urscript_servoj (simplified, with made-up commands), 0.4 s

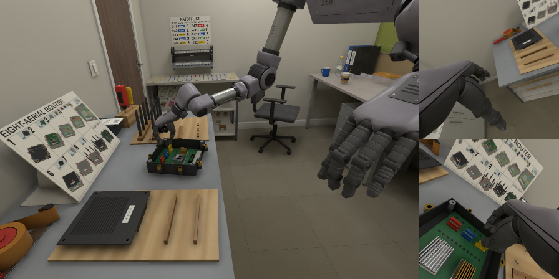R joints 8 8 75 -20 -52 47, 519 -400 937, 4 -4 -100, 80 -60 5, 20, tips 15 29 124, 22 65 125, 5 64 126, -11 40 66, -27 38 59. L joints 9 12 127 20 -98 -3, 470 280 1173, 0 0 -100, -97 26 0, 96, tips 15 12 123, 26 -105 124, 5 -106 125, -16 -106 122, -40 -102 103. Torso joints 678. Base. Camera 796 379 1366, -47 -74 -47, -83 55 -3
right: servoj([0.1350, 0.1412, 1.3012, -0.3550, -0.9017, 0.8120])
right: rq_move(202)
right: set_thumb([0.015, 0.029, 0.124])
right: set_index([0.022, 0.065, 0.125])
right: set_middle([0.005, 0.064, 0.126])
right: set_ring([-0.011, 0.040, 0.066])
right: set_little([-0.027, 0.038, 0.059])
left: servoj([0.1565, 0.2099, 2.2150, 0.3494, -1.7086, -0.0595])
left: rq_move(0)
left: set_thumb([0.015, 0.012, 0.123])
left: set_index([0.026, -0.105, 0.124])
left: set_middle([0.005, -0.106, 0.125])
left: set_ring([-0.016, -0.106, 0.122])
left: set_little([-0.040, -0.102, 0.103])
set_torso([0.678])
set_base([0.000, 0.000, 0.0000])

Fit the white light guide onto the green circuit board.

right: servoj([-0.0826, 0.4014, 1.5437, -0.0625, -0.9322, 0.7814])
right: rq_move(183)
right: set_thumb([0.015, 0.026, 0.124])
right: set_index([0.022, 0.067, 0.125])
right: set_middle([0.005, 0.068, 0.125])
right: set_ring([-0.012, 0.040, 0.065])
right: set_little([-0.027, 0.038, 0.058])
left: servoj([0.1567, 0.2084, 2.2150, 0.3472, -1.7090, -0.0609])
